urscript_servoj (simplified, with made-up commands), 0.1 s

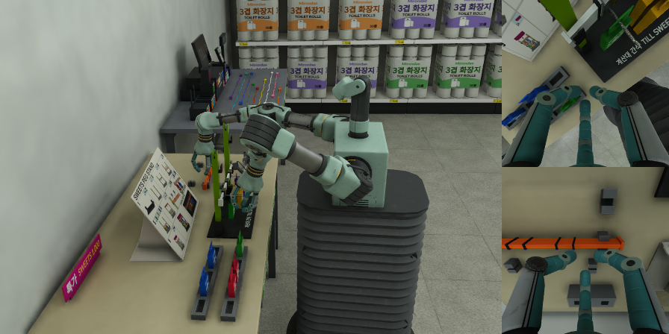R joints 94 29 -107 40 130 -91 -26, 682 -347 74, 11 0 -99, 45 89 5, 32, tips 0 -24 147, 20 12 147, -21 12 146. L joints 133 24 -129 134 -112 60 -10, 422 100 163, 34 -7 -94, -16 -99 1, 16, tips 0 16 147, 14 -8 147, -14 -8 146. Torso joints 263. Base. Camera 117 1583 1052, 16 -89 -44, -99 -16 -3
right: servoj([1.6353, 0.4983, -1.8700, 0.6964, 2.2679, -1.5927, -0.4557])
right: rq_move(198)
right: set_thumb([0.000, -0.024, 0.147])
right: set_index([0.020, 0.012, 0.147])
right: set_middle([-0.021, 0.012, 0.146])
left: servoj([2.3130, 0.4189, -2.2472, 2.3305, -1.9468, 1.0485, -0.1736])
left: rq_move(226)
left: set_thumb([0.000, 0.016, 0.147])
left: set_index([0.014, -0.008, 0.147])
left: set_middle([-0.014, -0.008, 0.146])
set_torso([0.263])
set_base([0.000, 0.000, 0.0000])

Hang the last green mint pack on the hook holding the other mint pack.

right: servoj([1.6362, 0.4984, -1.8701, 0.6971, 2.2680, -1.5934, -0.4549])
right: rq_move(197)
right: set_index([0.021, 0.012, 0.147])
right: set_middle([-0.021, 0.012, 0.147])
left: servoj([2.2459, 0.6204, -2.2415, 2.2785, -1.7685, 1.0434, -0.3978])
left: rq_move(227)
set_base([0.000, 0.000, 0.0005])
